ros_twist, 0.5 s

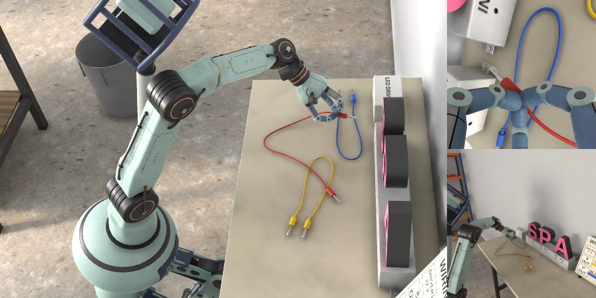R 492 376 924, 66 -5 -75, -75 5 -66, 1, tips 0 -8 130, 9 2 134, -8 2 133. Base. Camera 813 -894 2227, -33 60 -73, 93 35 -14

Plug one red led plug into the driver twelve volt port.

twist: {linear: {x: 0.018, y: 0.107, z: -0.047}, angular: {x: 0.01, y: -0.04, z: 0.48}}
gripper: {position: 0.000}
thumb: {thumb_x: 0.000, thumb_y: 0.000, thumb_z: 0.000}
index: {index_x: 0.000, index_y: 0.000, index_z: 0.000}
middle: {middle_x: 0.000, middle_y: 0.000, middle_z: 0.000}
cmd_vel: {linear: {x: 0.000, y: 0.000}, angular: {z: 0.000}}
